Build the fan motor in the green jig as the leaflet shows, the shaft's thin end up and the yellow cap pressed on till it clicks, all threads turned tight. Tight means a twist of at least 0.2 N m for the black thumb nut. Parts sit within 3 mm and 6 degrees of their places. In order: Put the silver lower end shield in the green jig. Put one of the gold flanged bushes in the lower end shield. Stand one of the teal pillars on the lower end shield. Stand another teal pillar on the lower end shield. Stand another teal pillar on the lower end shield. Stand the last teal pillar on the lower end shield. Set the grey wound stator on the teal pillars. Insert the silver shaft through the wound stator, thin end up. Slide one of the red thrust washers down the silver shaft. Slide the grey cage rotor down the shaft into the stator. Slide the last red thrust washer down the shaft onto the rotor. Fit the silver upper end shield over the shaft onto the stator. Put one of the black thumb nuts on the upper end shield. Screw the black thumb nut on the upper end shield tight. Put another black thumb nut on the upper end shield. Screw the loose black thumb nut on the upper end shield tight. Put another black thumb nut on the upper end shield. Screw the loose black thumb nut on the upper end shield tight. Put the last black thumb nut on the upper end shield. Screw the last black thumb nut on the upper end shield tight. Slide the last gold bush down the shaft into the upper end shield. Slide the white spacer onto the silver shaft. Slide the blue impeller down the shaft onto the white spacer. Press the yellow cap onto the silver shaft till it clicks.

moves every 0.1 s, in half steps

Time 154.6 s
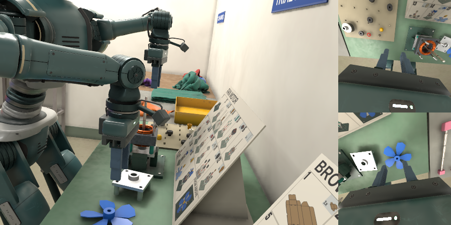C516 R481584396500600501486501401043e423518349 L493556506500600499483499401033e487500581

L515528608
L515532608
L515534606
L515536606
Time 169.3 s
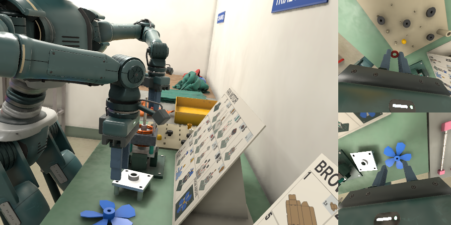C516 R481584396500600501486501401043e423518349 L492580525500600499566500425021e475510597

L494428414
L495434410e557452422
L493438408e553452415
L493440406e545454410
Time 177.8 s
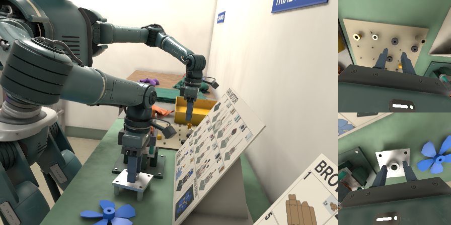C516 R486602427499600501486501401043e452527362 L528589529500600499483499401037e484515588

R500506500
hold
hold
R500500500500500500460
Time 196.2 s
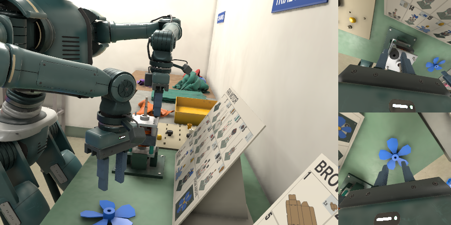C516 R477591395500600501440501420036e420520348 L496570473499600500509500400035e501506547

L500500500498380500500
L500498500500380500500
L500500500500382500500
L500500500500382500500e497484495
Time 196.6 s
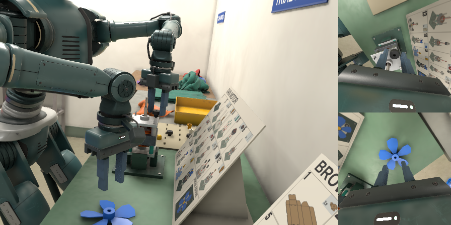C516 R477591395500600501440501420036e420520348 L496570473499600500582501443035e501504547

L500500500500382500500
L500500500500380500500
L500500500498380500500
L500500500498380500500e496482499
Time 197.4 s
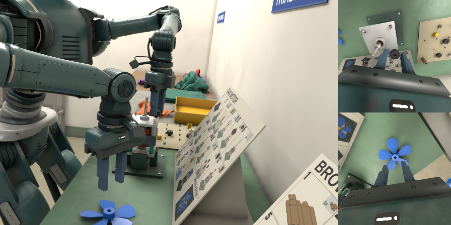C516 R477591395500600501440501420036e420520348 L496571473499600500532501595035e499497546

L500500500500382500500
L500500500500382500500
L500500500500382500500e493478493
L500500500500380502500
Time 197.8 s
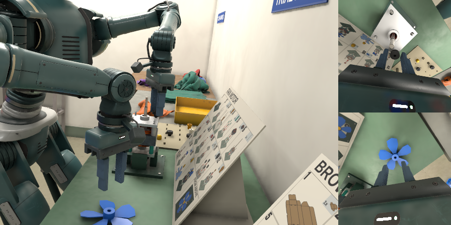C516 R477591395500600501440501420036e420520348 L496571473500600500448500586035e498493545

L500500500500388502465
L500500500500430500500
L500500500500474500500
hold
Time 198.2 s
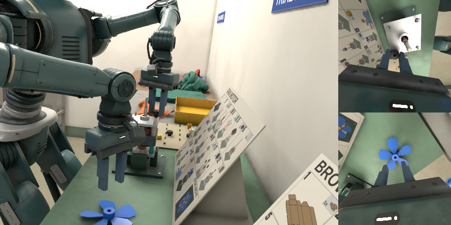C516 R477591395500600501440501420036e420520348 L496571473499600500412499547025e497490544

L500500498500508500500
L500500498500548500500
L500500498500594500500
L500500498500616500500e505514507
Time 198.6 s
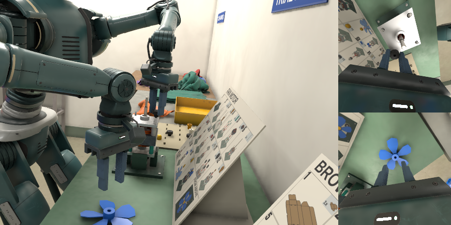C516 R477591395500600501440501420036e420520348 L496571473499600500425499566025e498492545

L500500498500620500500
L500500498500620500500
L500500498500622500500
L500500498498622500500
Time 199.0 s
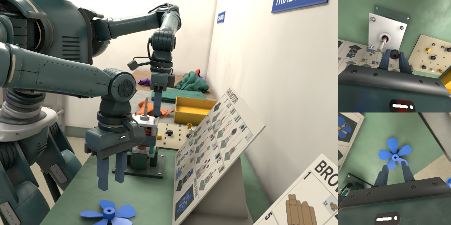C516 R477591395500600501440501420036e420520348 L496571473499600500513500599025e499496546

L500500498498620500500
L500500498500620500500
L500500498500620500500e504512503
L500500498498620500500
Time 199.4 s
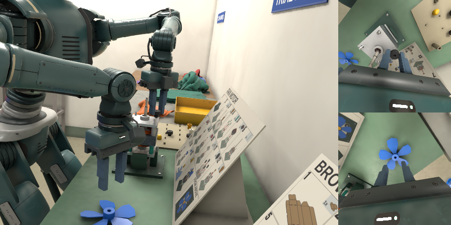C516 R477591395500600501440501420036e420520348 L496571473499600500578501562025e500500546

L500500500498620500500
L500500500500620500500
L500500500500620500500
L500500500500620500500
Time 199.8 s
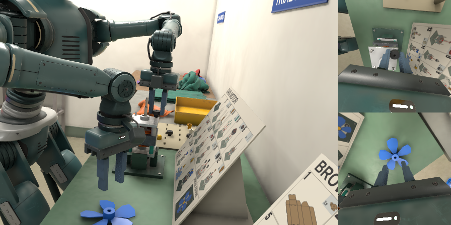C516 R477591395500600501440501420036e420520348 L496571473499600500595501469025e501503547

L500500500500620500500e500504500
L500500500500620500500
L500500500500620500500
L500500500500620500500
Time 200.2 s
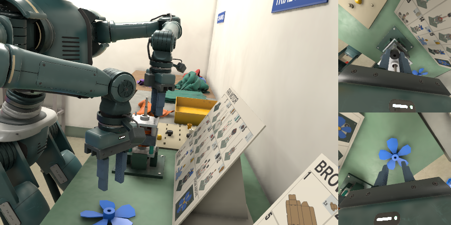C516 R477591395500600501440501420036e420520348 L496571473499600500537501407025e501505547

L500500500500618500500
L500500500500620500500
L500500500500620500500e501508504
L500500500500620500500
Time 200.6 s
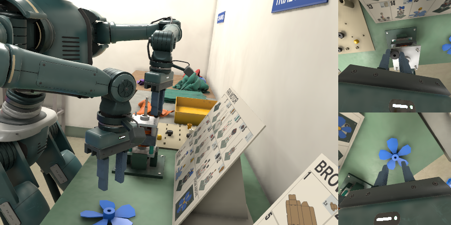C516 R477591395500600501440501420036e420520348 L496571473499600500452500412025e501508548

L500500500500620500500
L500500500500618500500
L500500500500610500500e500502500
L500500500500572500500
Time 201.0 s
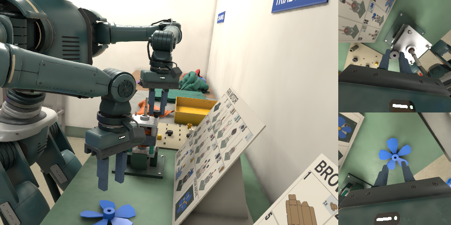C516 R477591395500600501440501420036e420520348 L496571473499600500405499469025e501510548

L500500500500528500500
hold
hold
L500500500500500500510
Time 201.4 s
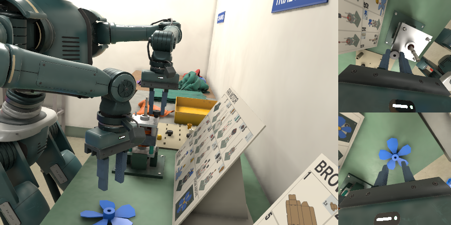C516 R477591395500600501440501420036e420520348 L496571473499600500400499491025e501509548

hold
hold
hold
L500500500500492500500
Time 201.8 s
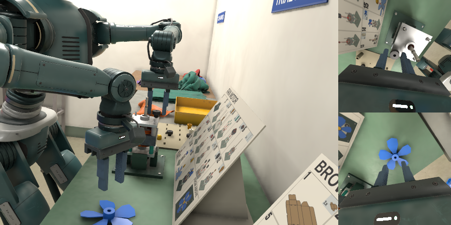C516 R477591395500600501440501420036e420520348 L496571473499600500401499490035e501509548

L500500500500450500500
L500500500500406500500
L500500500500386500500
L500500500500382500500e498486498
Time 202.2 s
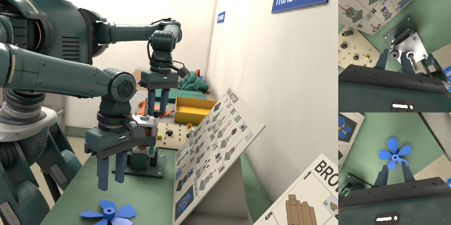C516 R477591395500600501440501420036e420520348 L496571473499600500428500431035e501509548

L500500500500380500500
L500500500498380500500
L500500500498382500500
L500500500500380500500
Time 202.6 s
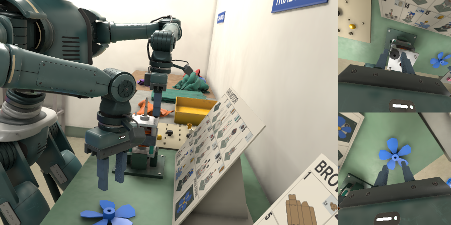C516 R477591395500600501440501420036e420520348 L496571473500600500507500400035e501507548

L500500500500380502500e498486498
L500500500500380502500
L500500500500380500500
L500500500500380500500
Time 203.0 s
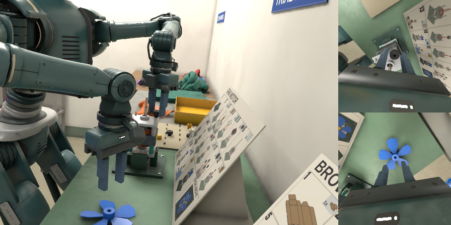C516 R477591395500600501440501420036e420520348 L496571473499600500581501442035e501504547

L500498500500382500500
L500500500500382500500e497484495
L500500500500380500500
L500500500500380500500
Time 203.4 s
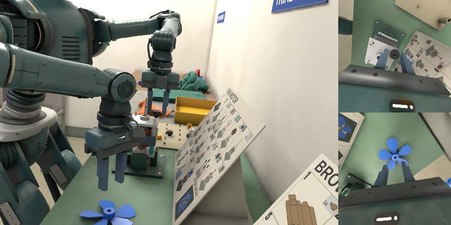C516 R477591395500600501440501420036e420520348 L496571473499600500599501514035e500501547

L500500500500380500500
L500500500500380500500e496482497
L500500500500380500500
L498500500500382500500
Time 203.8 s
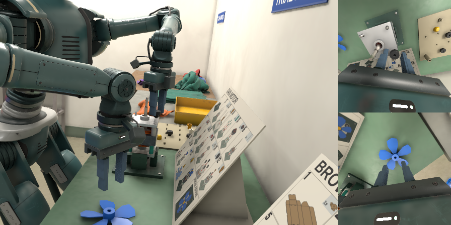C516 R477591395500600501440501420036e420520348 L496571473499600500543500591035e500498546

L500500498500380500500
L500500498500380500500e494478497
L500500500500380500500
L500498500500382500500
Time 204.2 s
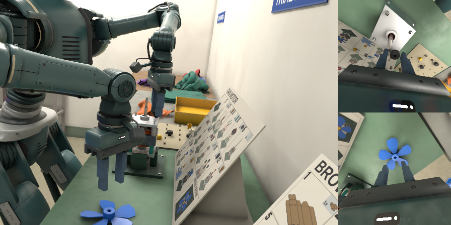C516 R477591395500600501440501420036e420520348 L496571473499600500458500591035e499494545

L500500500500382500500
L500500500500388500465e493476495
L500500500500428500500
hold
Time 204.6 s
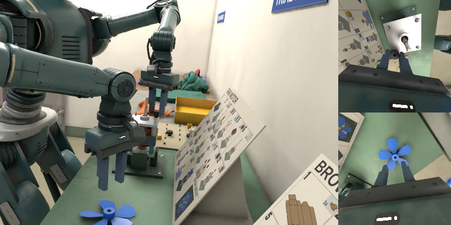C516 R477591395500600501440501420036e420520348 L496571473500600500412500547025e497490544

hold
L500500500500508500500
L500500500500548500500
L500500500500592500500
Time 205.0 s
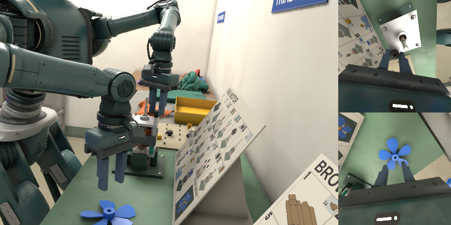C516 R477591395500600501440501420036e420520348 L496571473500600500419500559025e498491544

L500500500500616500500
L500500500500620500500
L500500500500618500500
L500500500500620500500
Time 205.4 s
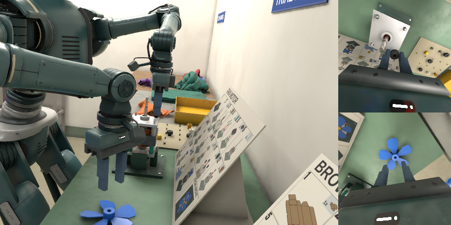C516 R477591395500600501440501420036e420520348 L496571473499600500491500600025e499496546

L500500500500620500500e503514505
L500500500500620500500
L500500500500618500500
L500500500500620500500
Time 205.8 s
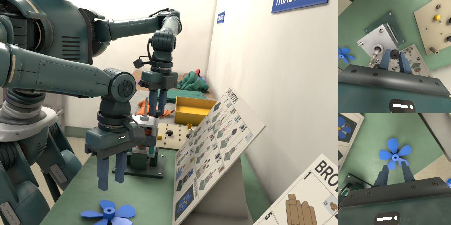C516 R477591395500600501440501420036e420520348 L496571473499600500578501562025e500500547

L500500500500620500500
L500500500500618498500e502508500
L500500500500620498500
L500500500500620500500
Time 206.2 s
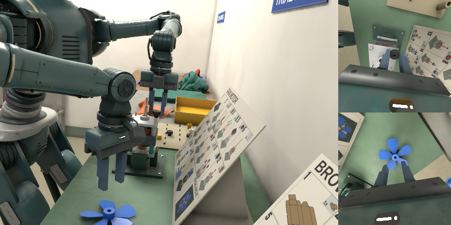C516 R477591395500600501440501420036e420520348 L496571473499600500598501479025e500502547

L500500500500620500500
L500500500500620500500
L500500500500620500500
L500500500500618500500e500504498
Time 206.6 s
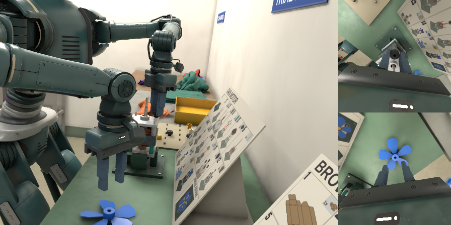C516 R477591395500600501440501420036e420520348 L496571473499600500547501412025e501506547

L500500500500620498500
L500500500500620498500
L500500500500620500500
L500500500500620500500
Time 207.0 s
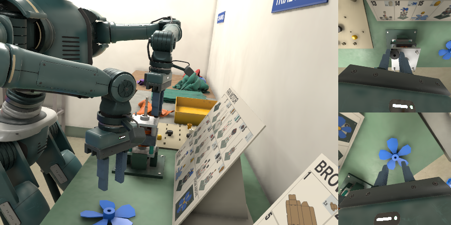C516 R477591395500600501440501420036e420520348 L496571473500600500473500404025e501507548

L500500500500620500500
L500500500500620500500e500504498
L500500500500618500500
L500500500500612500500
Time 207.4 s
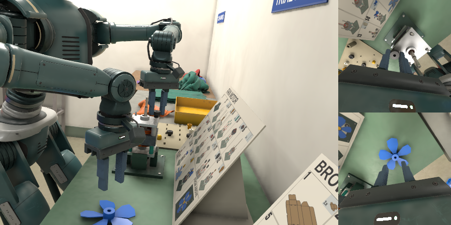C516 R477591395500600501440501420036e420520348 L496571473499600500405499469025e501509548

L500500500500570500500
L500500500500528500500
hold
hold
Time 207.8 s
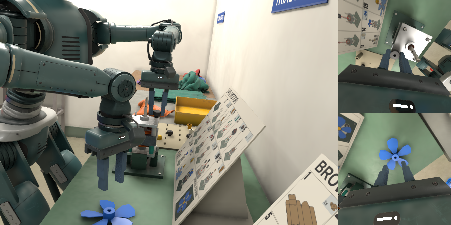C516 R477591395500600501440501420036e420520348 L496571473499600500400499491025e501510548

L500500500500498500510
L500500500500498500509
L500500500500500500500
hold
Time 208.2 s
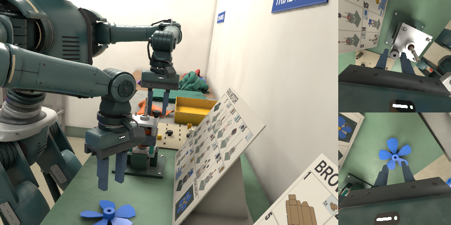C516 R477591395500600501440501420036e420520348 L496571473499600500400499490034e501510548

L500500500500492500500
L500500500500452500500
L500500500500408500500
L500500500500386500500e499488496
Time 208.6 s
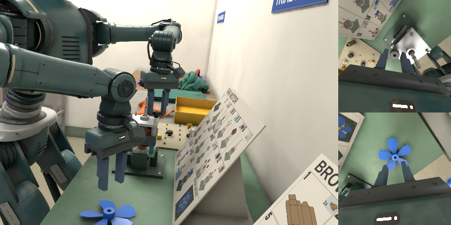C516 R477591395500600501440501420036e420520348 L496571473499600500410499457034e501510548

L500500500500380500500
L500500500500380500500
L498500500500380500500
L500500500500380500500e498486498
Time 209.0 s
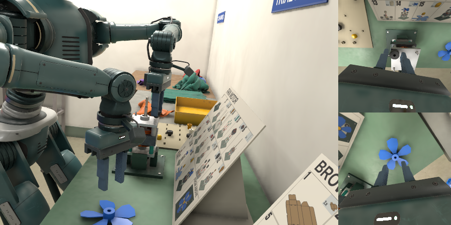C516 R477591395500600501440501420036e420520348 L496571473500600500486500401034e501508547

L500500500498380500500
L500500500498380500500
L500500500500382502500
L500500500500380502500e498486500
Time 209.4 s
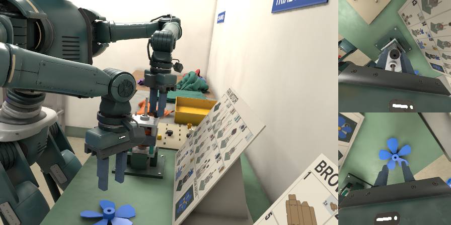C516 R477591395500600501440501420036e420520348 L496571473499600500567501425034e501506547

L500500500500380500500
L500500500500380500500
L500500500500382500500
L500500500500380500500
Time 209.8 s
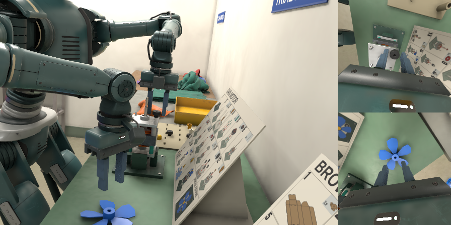C516 R477591395500600501440501420036e420520348 L496571473499600500600501504034e501503547

L500500500500380500500e496482497
L500500500500382500500
L500498500500382500500
L500498500500380500500
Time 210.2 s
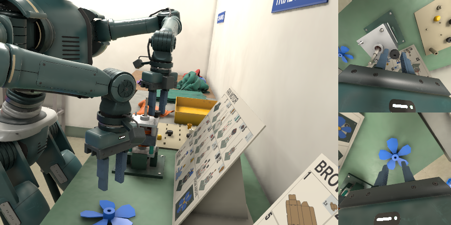C516 R477591395500600501440501420036e420520348 L496571473499600500569500572034e500500546

L500500500500380500500e495478495
L500500500500380500500
L500500500500380500500
L500500500500380500500
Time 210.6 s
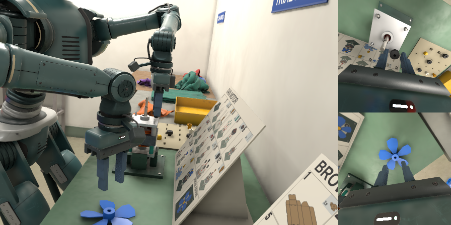C516 R477591395500600501440501420036e420520348 L496571473499600500489500599034e499496545

L500500500500380500500
L500500500498382500500
L500500500498390500466e493476495
L500500500500428502500
